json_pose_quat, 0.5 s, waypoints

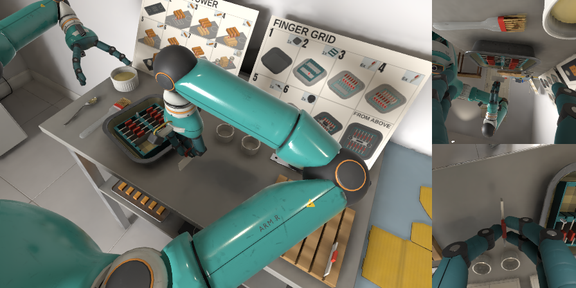R 403 -178 116, 7 -1 -100, 37 93 2, 1, tips 0 -9 145, 12 9 146, -12 9 147. L 605 164 123, -41 -77 -49, 90 -44 -6, 126, tips 0 75 146, 12 -73 146, -12 -73 146. Camera 68 -328 594, 61 15 -78, 29 -96 4
{"right": {"position": [0.403, -0.178, 0.116], "rotation": [0.037, 0.190, 0.981, 0.003], "gripper": 0.001, "thumb": [0.000, -0.009, 0.145], "index": [0.012, 0.009, 0.146], "middle": [-0.012, 0.009, 0.147]}, "left": {"position": [0.605, 0.164, 0.123], "rotation": [0.247, 0.725, 0.467, -0.442], "gripper": 0.126, "thumb": [0.000, 0.075, 0.146], "index": [0.012, -0.073, 0.146], "middle": [-0.012, -0.073, 0.146]}}

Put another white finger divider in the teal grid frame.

{"right": {"position": [0.448, -0.047, 0.112], "rotation": [0.057, 0.230, 0.971, 0.011], "gripper": 0.000, "thumb": [0.000, 0.002, 0.140], "index": [0.012, 0.001, 0.143], "middle": [-0.012, -0.001, 0.143]}, "left": {"position": [0.604, 0.164, 0.123]}}
